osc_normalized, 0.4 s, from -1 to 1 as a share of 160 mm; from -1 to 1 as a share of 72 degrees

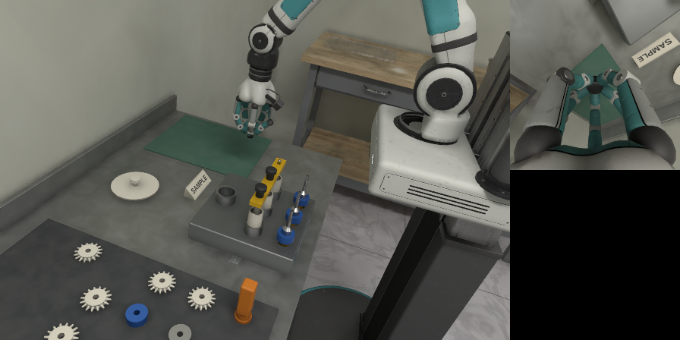R 480 -54 153, 0 0 -100, 99 -11 0, 18, tips 0 -17 145, 16 -5 145, 10 14 146, -10 14 146, -17 -5 145. Base. Camera 274 879 638, 15 -82 -54, -95 -27 15

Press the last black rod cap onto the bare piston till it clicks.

[-0.333, 0.418, 0.193, 0.000, 0.000, 0.000, 0.55, 0.000, 0.000, 0.000, 0.000, 0.000, 0.000, 0.000, 0.000, 0.000, 0.000, 0.000, 0.000, 0.000, 0.000, 0.000, 0.000, 0.000, 0.000]
